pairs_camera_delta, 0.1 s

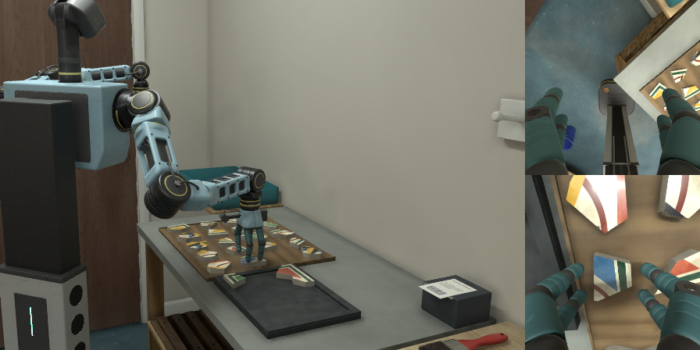R -39 226 1694, -2 98 22, -37 -21 91, 65, tips 19 -41 131, 19 40 131, -19 40 131, -19 -40 131. L -438 -155 2090, -2 98 22, 94 9 -32, 112, tips 19 66 131, 19 -66 131, -19 -66 131, -19 66 131. Base. Camera 636, 2 -98 -22

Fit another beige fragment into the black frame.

R: position x=-1 y=+16 z=+4 grip=+1 thumb thumb_x=+0 thumb_y=+0 thumb_z=+0 index index_x=+0 index_y=+0 index_z=+0 middle middle_x=+0 middle_y=+0 middle_z=+0 ring ring_x=+0 ring_y=-1 ring_z=+0 | L: position x=+0 y=+0 z=+0 rotation rx=+0.0 ry=+0.0 rz=-0.1 | base forward=+0 left=+0 turn_left=+0.0
